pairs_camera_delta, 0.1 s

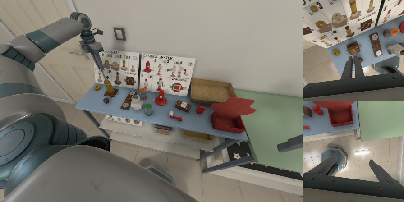R 499 181 315, 0 64 76, 88 37 -31, 128. L -354 -233 706, 0 64 76, 90 34 -29, 9. Base. Head 29 50. Camera 640, 0 -64 -77

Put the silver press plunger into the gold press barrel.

R: position x=+0 y=+0 z=+0 rotation rx=+0.1 ry=+0.0 rz=+0.0 | L: position x=+1 y=+18 z=+22 grip=-9
